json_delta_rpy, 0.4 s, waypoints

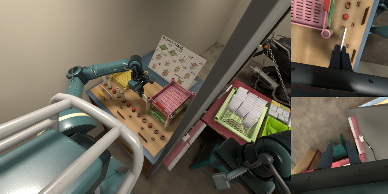R 359 -162 471, 0 0 -100, 0 100 0, 32. L 428 311 246, 3 -23 -97, -99 -15 0, 2. Base. Camera 140 -69 897, 37 44 -82, 81 -59 5

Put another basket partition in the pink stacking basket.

{"right": {"position": {"x": -0.1, "y": -0.1, "z": 0.1}}, "left": {"position": {"x": 125.2, "y": -78.1, "z": 38.1}, "rotation": {"roll": 2.2, "pitch": 0.0, "yaw": -0.1}, "grip": 0.00}, "base": {"forward": 0.1, "left": 0.0, "turn_left": 0.0}}
